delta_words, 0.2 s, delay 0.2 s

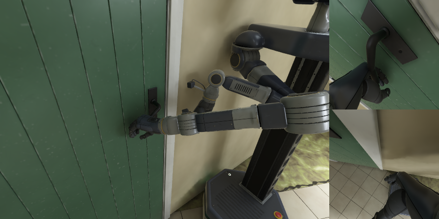R 159 491 622, -7 71 -70, -27 67 70, 96, tips 15 -12 123, 21 106 124, 4 106 125, -13 107 122, -28 104 102. L -93 468 559, -46 87 16, 78 49 -40, 11, tips 15 -34 124, 21 -58 125, 4 -60 125, -12 -61 122, -28 -63 109. Camera 1380, 1 53 85, 100 -2 0

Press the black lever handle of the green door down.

R left 1 away 3 tipaway 0 L left 18 up 15 away 2 tipnear 9 tipleft 10 open 1t500500500i500498501m500500500r500500500l500500500
